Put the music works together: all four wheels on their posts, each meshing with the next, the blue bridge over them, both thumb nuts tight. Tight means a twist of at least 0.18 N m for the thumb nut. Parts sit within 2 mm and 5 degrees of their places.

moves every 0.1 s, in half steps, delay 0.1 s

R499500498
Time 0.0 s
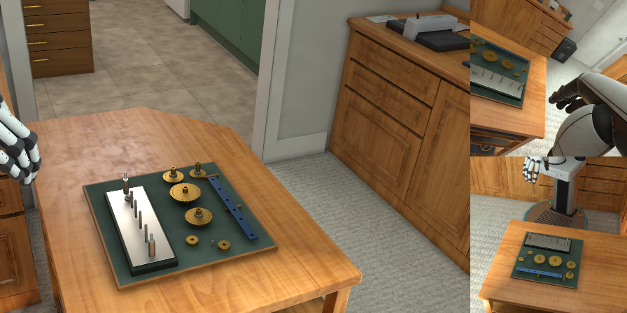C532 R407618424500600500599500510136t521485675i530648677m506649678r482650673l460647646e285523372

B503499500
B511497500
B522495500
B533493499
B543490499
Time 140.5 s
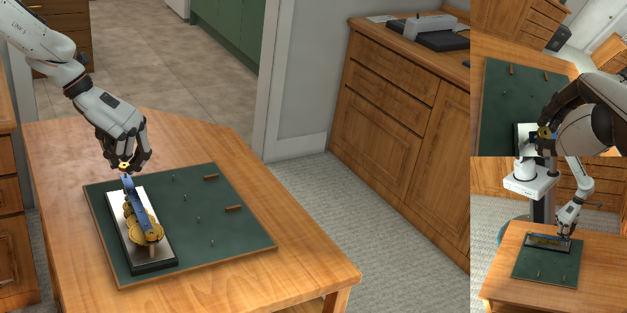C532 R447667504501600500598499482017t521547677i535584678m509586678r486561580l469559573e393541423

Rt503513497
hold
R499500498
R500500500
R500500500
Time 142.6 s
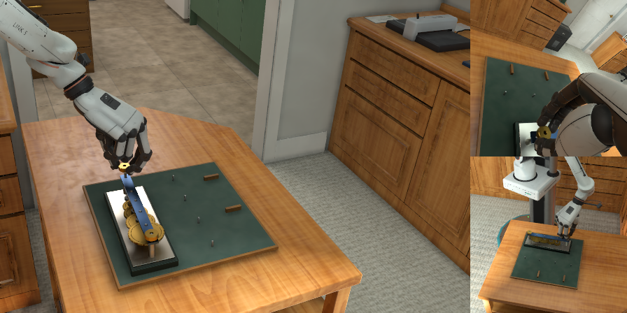C532 R448667505501600500598500482018t522546677i535585678m509586678r486561580l469559573e393542423

hold
R501500497
R501502497497500499500
R501506497
R499508498500500500500
R499508498
R499508498
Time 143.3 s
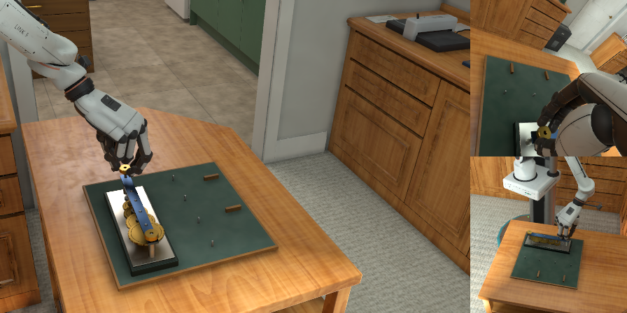C532 R448668504501600499598499482018t522546677i535585678m509586678r486561580l469559573e393543424

R499508498
R499508498
hold
R499498498
hold
hold
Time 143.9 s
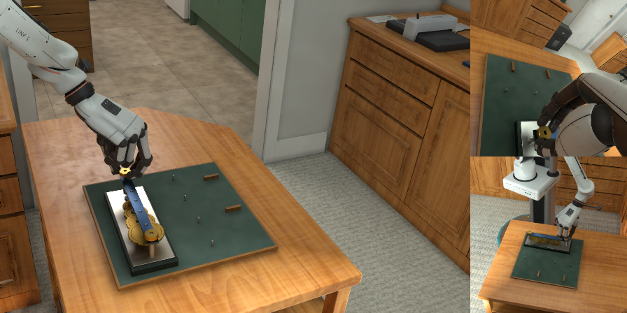C532 R448670504501600499598499482018t522546677i535585678m509586678r486561580l469559573e393543425

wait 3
Rt500508498i499496499m500496499r500500501
Rt500500499i501501500m498501500r500499502l500499502
Rt500495500i503503500m497504500r500499503l500499503
Rt499496500i504502500m499504500r500499503l501499503
Rt495497500i505499500m503505500r500500503l501500503
Rt492500500i506495500m507504500r500500503l501500502
Rt491501500i505493500m508503500l500500502
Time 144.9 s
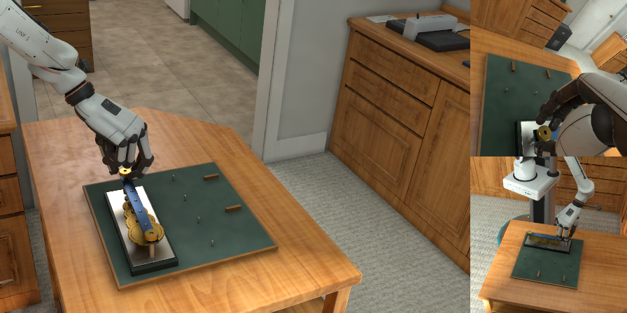C532 R448670505501600499598499482025t519542677i540586678m509591678r486560584l469558576e393543425

Rt495504500i502494500m505500500
Rt500508499i497495499m502496499r500499501l501500501
Rt503511499i494494499m500493499r500499501l501500501
Rt504511499i494495499m499493499
Rt506508499i497497499m499494499r500500501l500500501
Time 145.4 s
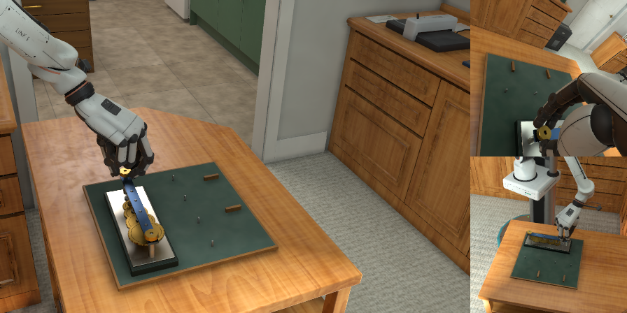C532 R448670505501600499598499482014t513549677i540578678m516589678r486559587l470558578e393543425

Rt507507499i497498499m498494499r500500501
Rt508507498i496499499m496494498
Rt509507498i495500499m495493498r500500501
Rt510508497i494500498m494492498
Rt510509497i493500498m494491498l501500501
